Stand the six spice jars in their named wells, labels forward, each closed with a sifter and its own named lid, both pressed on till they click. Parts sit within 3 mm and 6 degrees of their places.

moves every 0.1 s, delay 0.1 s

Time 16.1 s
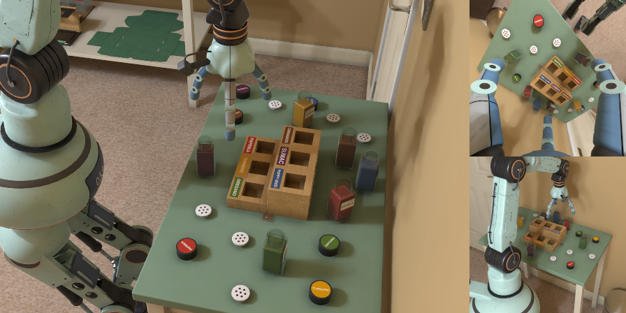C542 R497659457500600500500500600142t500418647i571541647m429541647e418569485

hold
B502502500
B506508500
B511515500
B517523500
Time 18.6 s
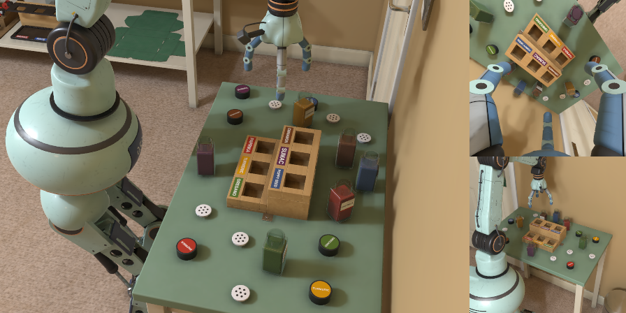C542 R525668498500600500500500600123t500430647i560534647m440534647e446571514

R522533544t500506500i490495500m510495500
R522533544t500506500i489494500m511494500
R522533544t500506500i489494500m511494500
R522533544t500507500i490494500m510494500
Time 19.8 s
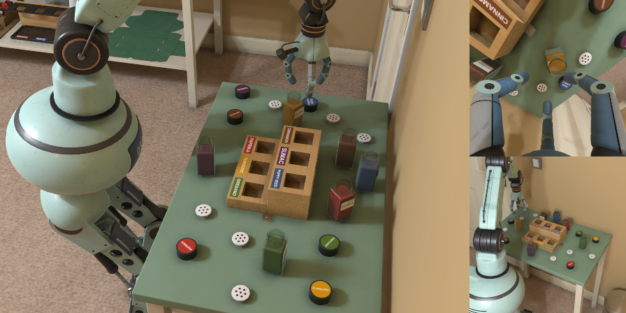C542 R546704541500600500500500600060t500460646i532518646m468518646e475590528

Rt500504499i496498499m504498499
R497500500t500502500i504502501m496502501
R483499501t500498501
R469499502
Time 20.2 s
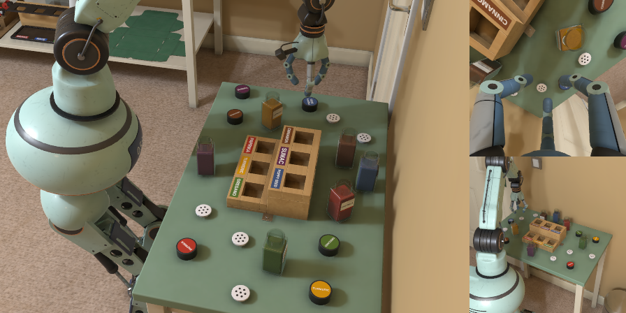C542 R542703541500600500500500600054t500463646i530517646m470517646e473588528

R465500502
R470501502
R483501501500500501500
R494501500
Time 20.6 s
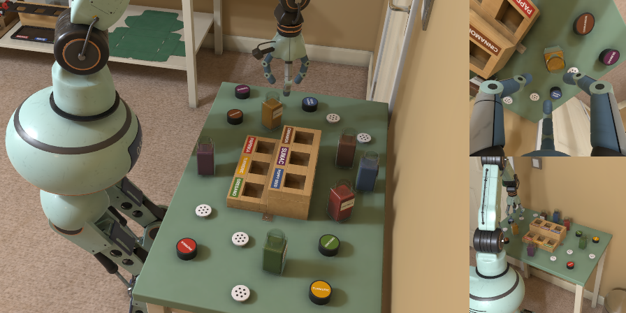C542 R530704542501600500500500600057t500463646i532518646m468518646e466583527

hold
hold
R488500500
R477500500
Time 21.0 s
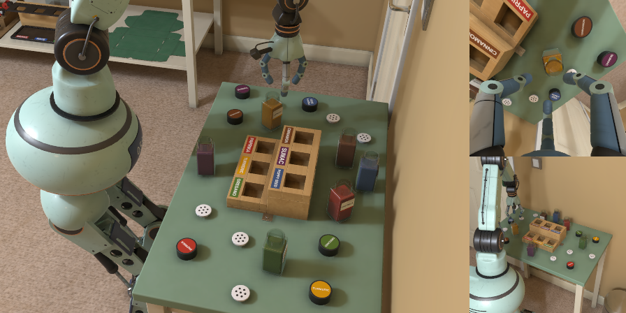C542 R528704542500600500500500600057t500463646i532518646m468518646e465582527

R483499500
R494499500
R500500500
hold
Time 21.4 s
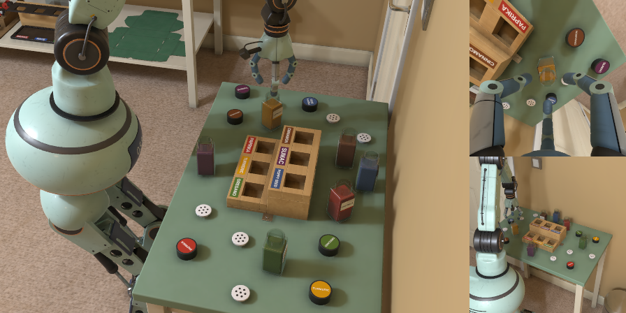C542 R524704542500600500500500600057t500463646i532518646m468518646e462580527

R500502500t500504500i496498500m504498500
R500510500
R501518500t500504500i496498500m504498500
R501520500t500504500i496498500m504498500
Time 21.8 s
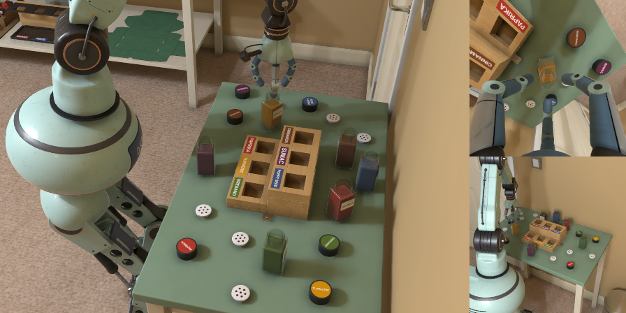C542 R524708542500600500500500600050t500467646i529516646m471516646e465582528

R500515500t500504500i496498500m504498500
R499509500t500504500i496498500m504498500
R500504500t500504500i496498500m504498500
Rt500504500i496498500m504498500
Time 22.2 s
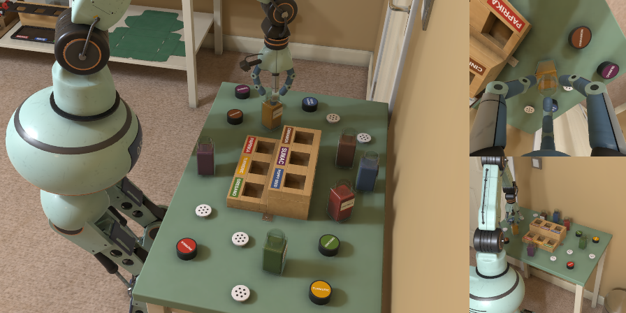C542 R524713542500600500500500600040t500472646i524514646m476514646e468584528

Rt500504500i496498500m504498500
Rt500504500i496498500m504498500
Rt500499500i500499500m504498500
Rt500499500i501500500m501499500
Rt500506498i492495497m507496497
Rt500513496i484491493m514492493
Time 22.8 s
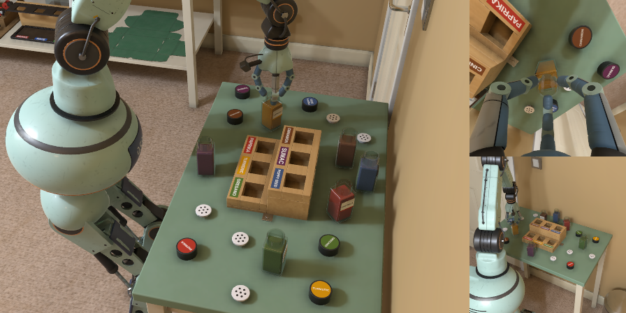C542 R524713542500600500500500600035t500473647i523513647m479512647e468584528

Ri484491493m514492493
R500497500t500511496
R499493499
R498486493500503500500
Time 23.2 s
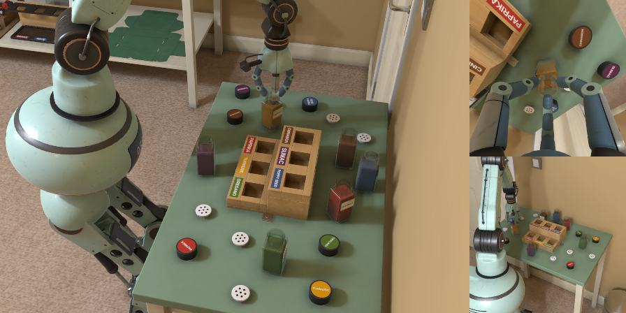C542 R524712542500600500500500600031t500476646i521512646m481511646e467583528

R497480485500508500500
R496480476500522500500t500512495i485490492m514492493
R494483471500537500500t500513494i483489491m516491491
R494486468500546500500t500515494i481488490m518490491
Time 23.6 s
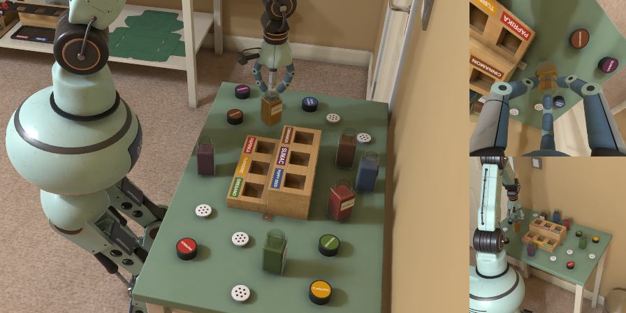C542 R522704534500600500524500597031t500476646i521512646m481511646e461579523

R494487467499550501500t500516493i480488489m519489490
R494487467499551501500
R494487468499550500500
R494487468499550500500
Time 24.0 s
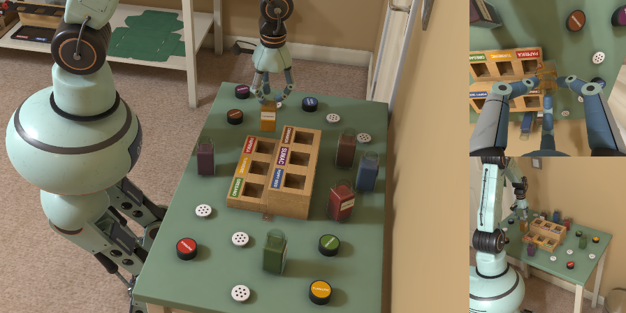C542 R520698519500600500585500553030t500476646i521512646m481511646e455575518

R494487468500550500500
R494490467500552500500
R494495467499550501500
R493502466499551501500
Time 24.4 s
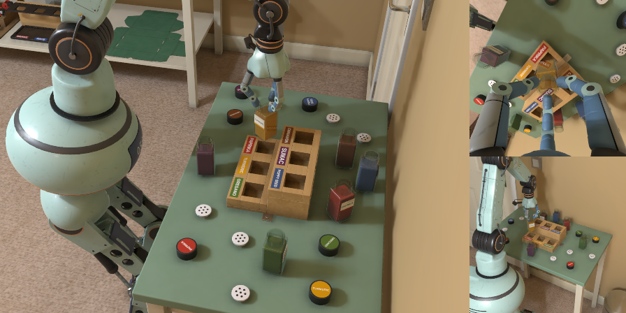C542 R517694505500600501598500479030t500476646i520512646m481511646e451574514

R494508467499549500500
R495513474499539500500
R496514481499528500500
R498509490500514500500
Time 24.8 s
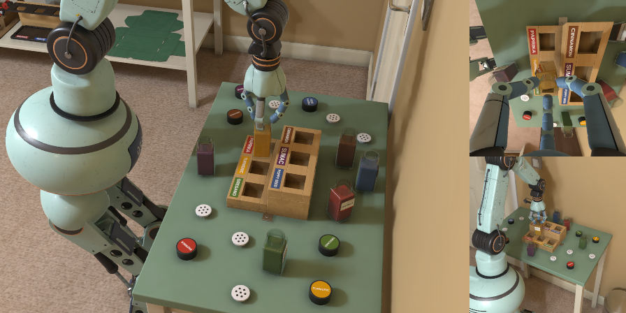C542 R515698492500600500565500424030t500476646i520512646m481511646e454575510

hold
hold
R500499501499499500500
hold
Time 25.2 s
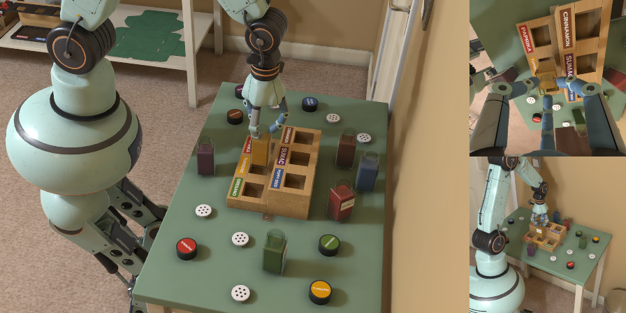C542 R514699490500600500559501419030t500476646i520512646m481511646e455576510

hold
R500504500i480487489m519490490
R499507501
R499509501
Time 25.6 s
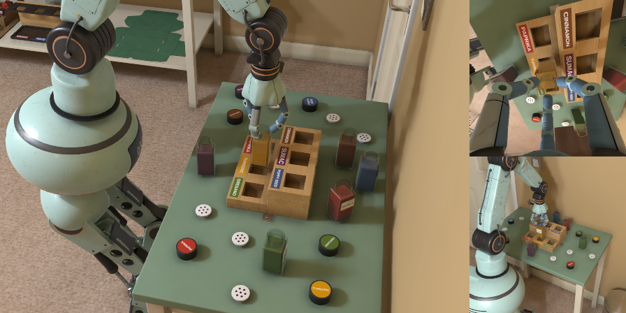C542 R514701490500600500559500419030t500476646i521512646m481511646e456576509

R499510500500499500500
R500511500
R500511500
R500512500
